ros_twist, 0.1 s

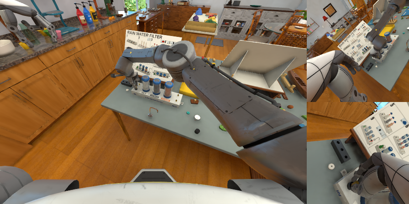R 724 140 76, -8 -18 -98, 100 -1 -8, 4, tips 17 38 134, 26 58 135, 7 60 135, -11 45 62. L 586 452 431, 0 0 -100, -71 70 0, 62, tips 12 -12 134, 26 -90 135, 6 -90 135, -11 -43 71. Base. Head 0 50. Camera 133 4 593, 64 0 -77, 0 -100 0

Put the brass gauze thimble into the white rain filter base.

right_twist: {linear: {x: 0.011, y: 0.010, z: -0.010}, angular: {x: 0.00, y: 0.00, z: 0.00}}
right_gripper: {position: 0.000}
right_thumb: {thumb_x: 0.000, thumb_y: 0.000, thumb_z: 0.000}
right_index: {index_x: 0.000, index_y: 0.000, index_z: 0.000}
right_middle: {middle_x: 0.000, middle_y: 0.000, middle_z: 0.000}
right_ring: {ring_x: 0.000, ring_y: 0.000, ring_z: 0.000}
left_twist: {linear: {x: 0.000, y: 0.000, z: 0.000}, angular: {x: 0.00, y: 0.00, z: 0.00}}
left_gripper: {position: 0.062}
left_thumb: {thumb_x: 0.000, thumb_y: 0.000, thumb_z: 0.000}
left_index: {index_x: 0.000, index_y: 0.000, index_z: 0.000}
left_middle: {middle_x: 0.000, middle_y: 0.000, middle_z: 0.000}
left_ring: {ring_x: 0.000, ring_y: 0.000, ring_z: 0.000}
cmd_vel: {linear: {x: 0.000, y: 0.000}, angular: {z: 0.00}}
head: {pan: 0.00, tilt: 0.00}
